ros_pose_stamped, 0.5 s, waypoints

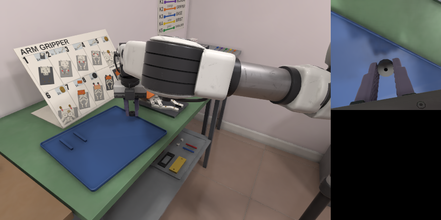R 798 11 46, 0 0 -100, -82 -58 0, 23. Base. Camera 362 499 467, 43 -73 -53, -85 -53 4
pose: {position: {x: 0.7984, y: 0.0108, z: 0.0461}, orientation: {x: -0.889, y: 0.459, z: 0.001, w: 0.000}}
gripper: {position: 0.0227}
base: {forward: 0.0000, left: 0.0000, turn_left: 0.000}

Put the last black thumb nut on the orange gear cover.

pose: {position: {x: 0.8179, y: -0.0436, z: 0.0703}, orientation: {x: -0.985, y: 0.171, z: 0.005, w: -0.001}}
gripper: {position: 0.0002}
base: {forward: -0.0001, left: 0.0000, turn_left: 0.000}
